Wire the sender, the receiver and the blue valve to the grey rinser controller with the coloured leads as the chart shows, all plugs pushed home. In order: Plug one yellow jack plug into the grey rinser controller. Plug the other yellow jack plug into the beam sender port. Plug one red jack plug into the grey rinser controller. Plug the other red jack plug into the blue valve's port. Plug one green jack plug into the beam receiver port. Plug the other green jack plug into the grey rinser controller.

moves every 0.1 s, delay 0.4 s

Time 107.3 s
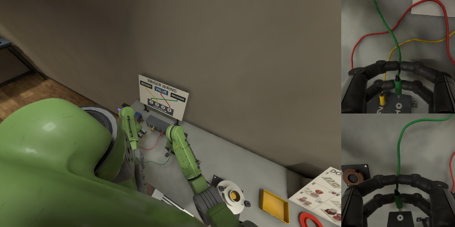C553 R505694314500600500416500554000t519493629i518505630m482510629r482487630e535642244 L441707352515598490417518552000t518509631i518495631m482489630r482512629e456640285

hold
R501500499
hold
hold
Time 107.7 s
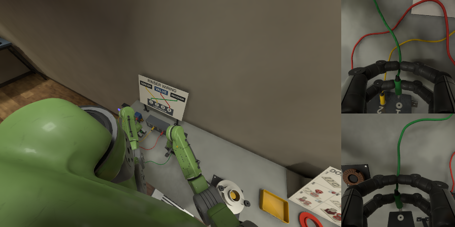C553 R505694315500600500416500554000t519493629i518505630m482510629r482487630e535642244 L441707353515598491416518552000t518509631i518495631m482489630r482512629e456640285

hold
hold
hold
R507507510t500512492i500480485m500482488r500520488 L508507511500501500500t500486490i500520484m500520487r500481488
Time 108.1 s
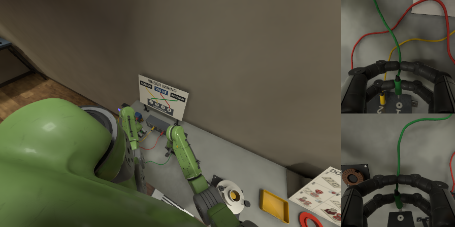C553 R505694315500600500416500554000t519493629i518505630m482510629r482487630e535642244 L441707353515598491416517552000t518509631i518495631m482489630r482512629e456640285

R514514520499499501500t500514491i500478483m500479486r500522486 L515514522499501500500t500484489i500523482m500522485r500479486
R515515522498499501500 L515516524499501501500
R512512518499500501500i500477483r500522486 L513513520i500523481m500522485r500479486
R507506509t500514490i500477482 L508506511t500484488
Rm500478486 Lm500523485
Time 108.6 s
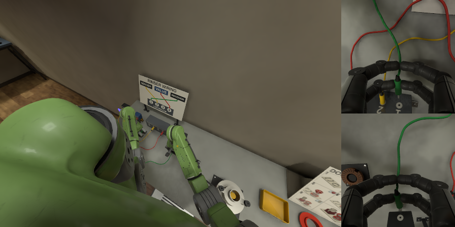C553 R507695317500600500416500554000t519493629i518505630m482510629r482488629e535642246 L443708355515598491417518553000t518509631i518495631m482489630r482511629e456640287

hold
Lr500478486
L500499499500500500500
hold
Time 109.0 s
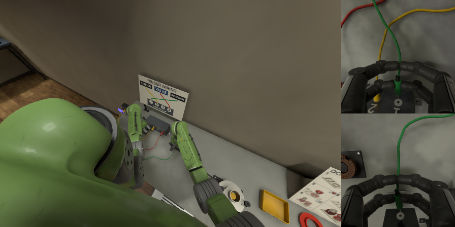C553 R511701323499600497415500553000t519493630i518505630m482510629r482488629e535640251 L448714362514598489417518553000t519509631i518495631m482489629r482511629e455639294

hold
hold
hold
hold
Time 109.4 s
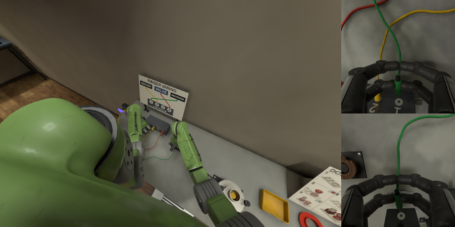C553 R512701324499600498415500553000t519493630i518505630m482510629r482488629e535640252 L448714363514598489417518553000t519509631i518495631m482489630r482511629e456639296

R501499499 L501498499
R502499501 L502498500
R502499502 L503498502
R503499503 L503499503
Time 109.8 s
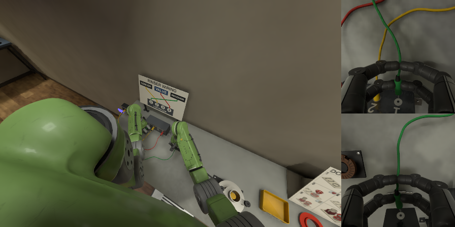C553 R511701324499600498415500553000t519493630i518505630m482510629r482488629e535640251 L448714363514598489417518553000t519509631i518495631m482489630r482511629e456639295

R503499503 L502499503
R503499503 L502499502
R503499502 L502499502
R503499502 L503499503
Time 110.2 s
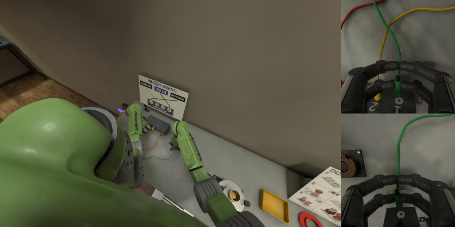C553 R512701325499600498415500553000t519493630i518505630m482510629r482488629e535640252 L449713364514598489417518553000t519509631i518495631m482489630r482511629e456639296

R502499502
hold
hold
L501499500i500524481
